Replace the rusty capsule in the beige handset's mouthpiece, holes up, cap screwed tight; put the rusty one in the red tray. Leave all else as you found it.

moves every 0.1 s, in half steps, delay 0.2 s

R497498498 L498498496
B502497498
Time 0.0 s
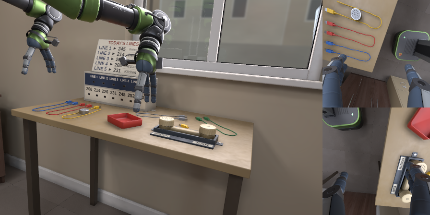C512 R491532406500600500520500598126t500425646i512574647m488574647e427459370 L378520471500600500480500402126t500575645i512426647m488426647e331433424

L498496496 B506490494
B513481487
B519471481
B525462475
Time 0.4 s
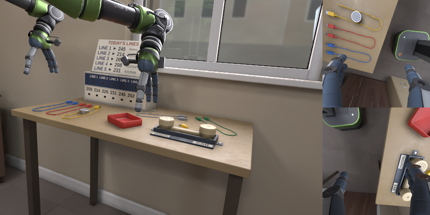C512 R495531404500600500522500598126t500425646i512574647m488574647e433459370 L383520471500600500478500402126t500575645i512426647m488426647e337433426

B529455471
L505500498 B533449467
B534445464
B535443463
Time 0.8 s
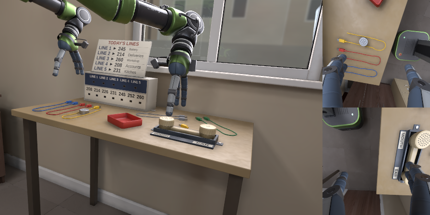C512 R518532400500600500528500596126t500425646i512574647m488574647e449459370 L411520475500600500472500404126t500575645i512426647m488426647e357432432

R498496495 B535444463
B535445464
B533448465
B530453469
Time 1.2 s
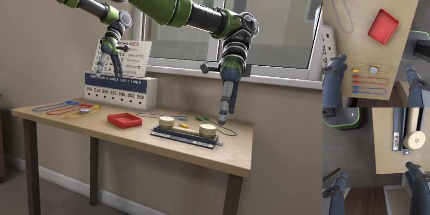C512 R555532387500600500540500592126t500425646i512574647m488574647e485459366 L458520475500600500460500408126t500575645i512426647m488426647e403433439

B526460473
B521468479
B515477485
B508487491
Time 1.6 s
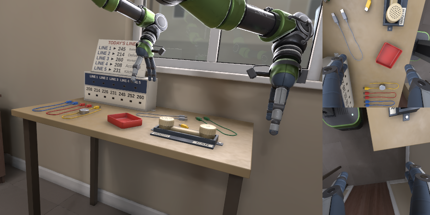C512 R579533377499600500547500588126t500425646i512574647m488574647e507459361 L490521472499600500453500412126t500575645i512426647m488426647e430434440

hold
hold
hold
hold
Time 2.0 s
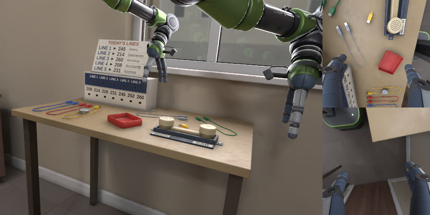C512 R582532374500600500549500587126t500425646i512574647m488574647e510459359 L495521471500600500451500413126t500575645i512426647m488426647e435434440

hold
hold
hold
hold
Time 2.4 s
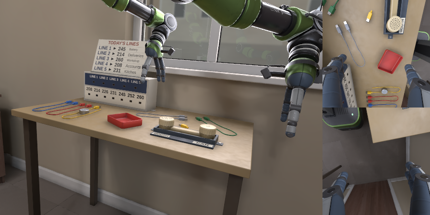C512 R582532374500600500549500587126t500425646i512574647m488574647e511459360 L494520471500600500451500413126t500575645i512426647m488426647e436433440

hold
hold
hold
hold
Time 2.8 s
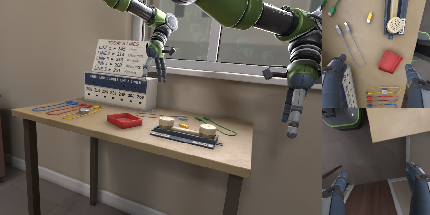C512 R582532374500600500549500587126t500425646i512574647m488574647e511459360 L494520471500600500451500413126t500575645i512426647m488426647e436433440

hold
E505501
E525507
E556515
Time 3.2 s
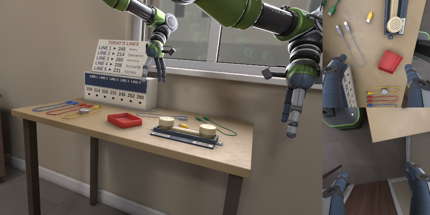C512 R582532374500600500549500587126t500425646i512574647m488574647e511459360 L494520471500600500451500413126t500575645i512426647m488426647e436433440

E591525
E616532
E628535
E622533
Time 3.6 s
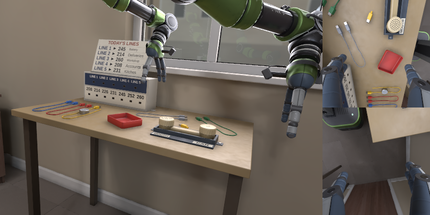C512 R582532374500600500549500587126t500425646i512574647m488574647e511459360 L494520471500600500451500413126t500575645i512426647m488426647e436433440

E600527
E565518
hold
hold
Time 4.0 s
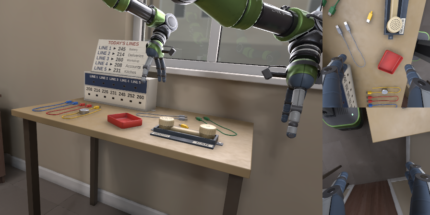C512 R582532374500600500549500587126t500425646i512574647m488574647e511459360 L494520471500600500451500413126t500575645i512426647m488426647e436433440

hold
hold
hold
hold
R496504516505510492500t500502500i500498500m500498500 L484506505502486499500t500497500i500503500m500503500
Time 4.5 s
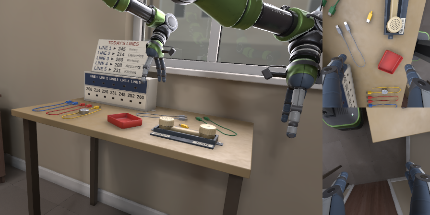C512 R582532374500600500549500587126t500425646i512574647m488574647e511459360 L494520471500600500451500413126t500575645i512426647m488426647e436433440

R497510537508522483500t500511500i500489500m500489500 L472514512503468498500t500489500i500511500m500511500
R492516564516540472500t500512500i500488500m500488500 L449524517506444499500t500488500i500512500m500512500
R486518585521556466500t500511500i500489500m500489500 L430526516505426497500t500489500i500511500m500511500
R471520602527576463500t500510499i500490499m500490499 L404522504499406498500t500489500i500511500m500511500
R454518612531596467500t500511500i500489500m500489500 L385516492495392499500t500489500i500511500m500511500
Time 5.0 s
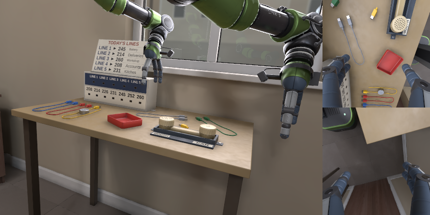C512 R582534380508600503557493582114t500434646i512565647m488565647e509460360 L491522473500600502465502406114t500566646i512435647m488435647e430439439

R426514613533614478500t500511500i500489500m500489500 L377516490495382499500t500489500i500511500m500511500
R402508609533624492500t500503500i500498500m500498500 L378522495497378499500t500489500i500511500m500511500
R373504598529630513500t500511500i500492500m500492500 L383526501499378498500t500500499i500500499m500500499
R346500589526630531500t500501500i500500499m500500499 L390526504499384498500t500493500i500505500m500505500
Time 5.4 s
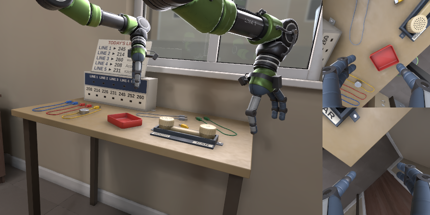C512 R577537398531595508585468541090t500446646i512553647m488553647e499464360 L474526473500600501523501403089t500554646i512448647m488448647e408457431

R314492583519630551500t500511500i500491500m500491500 L404524504500398500500t500498500
R296484577514626562500t500500499i500499500m500499500 L419520505500414500500t500495500i500505500m500505500
R310486585512624551500 L439516504500436500500t500496500
R340496595510622532500t500497500i500501500m500501500 L457510503500454500500t500485498i500511499m500511499
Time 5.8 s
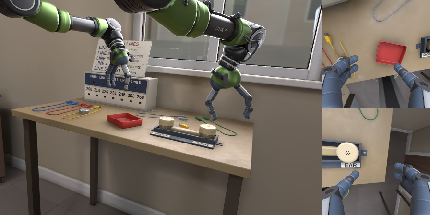C512 R554538414523597501592478467079t500452646i512548646m488548646e488467357 L456531474500600500579500438077t500547646i512453647m488453647e389466417

R370510598507620515500 L477506500t500496500i500503500m500503500
R391520594505614504500 L488502500503488501500t500501500i500501500m500500501
R412528579504600500500 Li500496500m500496500
R430528566504582500500
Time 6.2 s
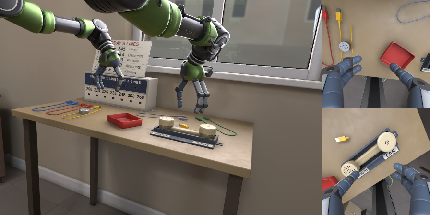C512 R525537429501600498550498413078t500452645i512547647m488547647e477469351 L448533475500600499594500466060t500537645i512461646m488461646e383468410

R449524547506560499500 L499500498500500500500t500502500
R466518532504542500500
R480510517503524498500
hold
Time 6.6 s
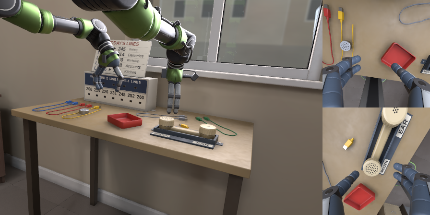C512 R512542442499600499498499400078t500452646i512547647m488547647e473469349 L447533475500600500595500467069t500543645i512457646m488457646e382468409

hold
hold
L501498497
hold
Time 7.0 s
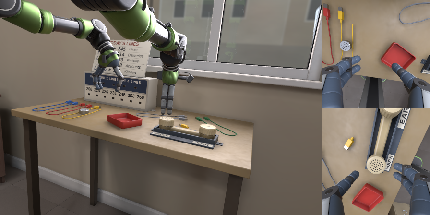C512 R510543444500600500490500400078t500452646i512547647m488547647e473469349 L447533475500600500595500467070t500544645i512457646m488457646e382468410

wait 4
L498498497
R498498497
hold
hold
hold
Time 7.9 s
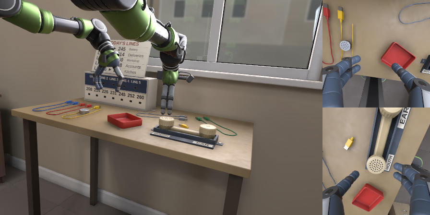C512 R510543444500600500490500400078t500452646i512547647m488547647e473469349 L447533475500600500595500467070t500544645i512457646m488457646e382468409

R501514497t500504500i500496500m500496500
R501530497i500495500m500495500
R502544499t500500499i500499500m500499500
R502550499t500507500i500495500m500495500
R502546499t500502500i500499500m500499500
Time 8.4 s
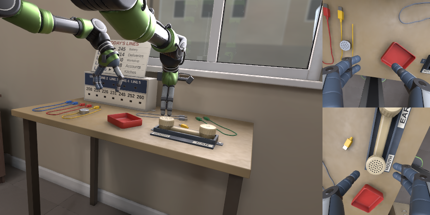C512 R510545443500600500490500400073t500454646i512544647m488544647e473469349 L447533475500600500595500467070t500544645i512457646m488457646e382468409

R501536497t500508500i500494500m500494500
R499522498t500499500i500501500m500501500
Ri500501500m500501500
Ri500502500m500502500
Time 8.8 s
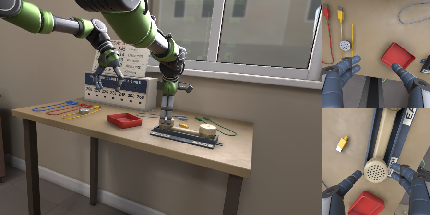C512 R510553443500600500490500400066t500458646i512541647m488541647e474469351 L447533475500600500595500467070t500544645i512457646m488457646e382468409

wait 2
Rt500504500i500496500m500496500
Rt500505500i500495500m500495500
R499498498500498500500t500505500
R499498498500496500500t500505500i500495500m500495500
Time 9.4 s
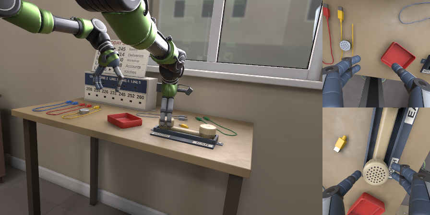C512 R510554443500600500490500400067t500457646i512542647m488542647e475469352 L447533475500600500595500467070t500544645i512457646m488457646e382468409

R499498498500492500500t500505500i500495500m500495500
R500498500500484500500t500501500i500495500m500495500
R499498498500468500500t500499500i500495500m500495500
R499498498500446500500t500501500i500499500m500499500
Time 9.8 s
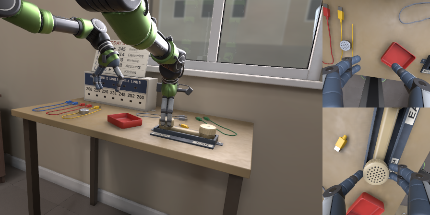C512 R510554443500600500492500400056t500463646i512536647m488536647e475469352 L447533475500600500595500467070t500544645i512457646m488457646e382468409

R499498498500414500500t500512498i500493499m500493499
R500500500501388502500t500523495i500486497m500486497
R500498500501370502500t500528491i500480495m500480495
R500498500501364502500
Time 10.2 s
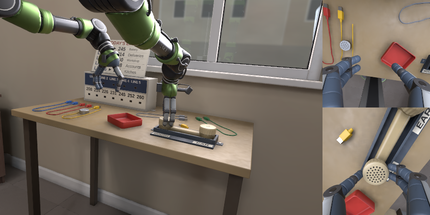C512 R510554443501600499527499404051t500464645i512533647m488533647e477468356 L447533475500600500595500467070t500544645i512457646m488457646e382468409

R500498500501362502500t500527491i500480495m500478494
R500498500501362502500t500526492
R499498498499360503500
R499498498498360501500
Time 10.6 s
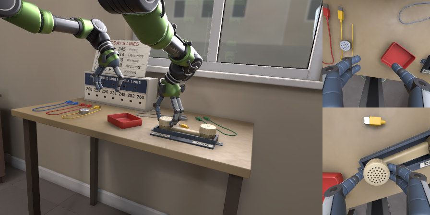C512 R510554444501600500587499450049t500466645i512532646m488533647e485465368 L447533475500600500595500467070t500544645i512457646m488457646e382468409

R499498498498362501500 L497498499
R499498498498362501500
R498498497498362501500
R498498497497362499500
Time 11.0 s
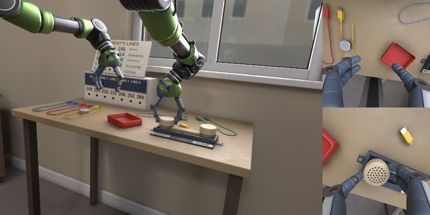C512 R510554444501600501598499518049t500466645i512532646m488533646e489461378 L447533475500600500595500467070t500544645i512457646m488457646e382468409

R498498497497362499500
R498498497497362499500
R499498498497360499500
R499498498499360498500
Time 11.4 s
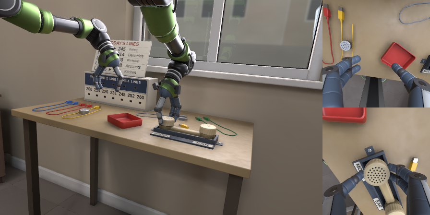C512 R510554444500600501556499583049t500467645i512532646m488533647e490457388 L447533475500600500595500467070t500544645i512457646m488457646e382468409

R499498498499360498500
R501498497501362497500
R501498497501362497500
R499498498501362497500
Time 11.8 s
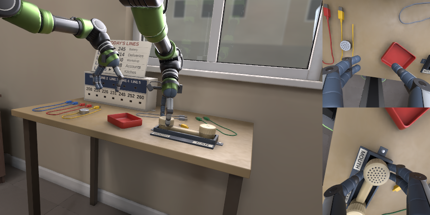C512 R510554444499600501480499598049t500466645i512532646m488533647e484458387 L447533475500600500595500467070t500544645i512457646m488457646e382468409

R499498498501360497500
R499498498501360497500
R499498498502360496500
R498498497502360496500
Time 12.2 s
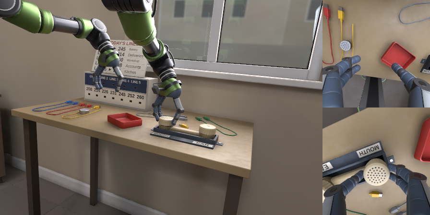C512 R510554444498600500416498555049t500466645i512532646m488533646e478464376 L447533475500600500595500467070t500544645i512457646m488457646e382468409

R498498497502360496500
R498498497503362498500
R499498498503374498500
R499498498503392498500
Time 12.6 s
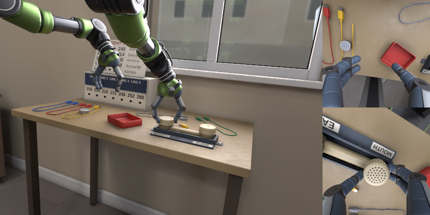C512 R510554443498600499403498478049t500466645i512532646m488533646e475468361 L447533475500600500595500467070t500544645i512457646m488457646e382468409

R500498500503420498500
R500498500503444498500
R500498500504468500500
hold
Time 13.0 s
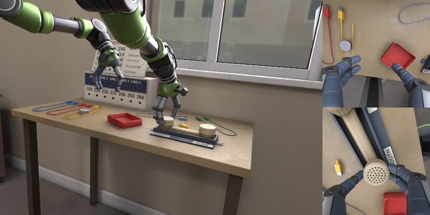C512 R510554443499600499436499423049t500466645i512532646m488532646e474469353 L447533475500600500595500467070t500544645i512457646m488457646e382468409

hold
hold
hold
Rt500520495i500485496m500483496
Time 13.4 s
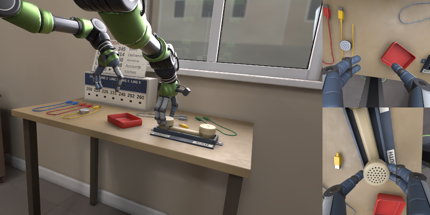C512 R510554443500600500447500415049t500466645i512532646m488532646e474469352 L447533475500600500595500467070t500544645i512457646m488457646e382468409

R499498498500502500500t500507499i500495499m500494499
R499498498500504500500t500499500i500501500m500501500
R499498498500510500500t500498500i500502500m500502500
R499500498500528500500t500497500i500503500m500503500
R498500497500552500500t500496500i500504500m500504500
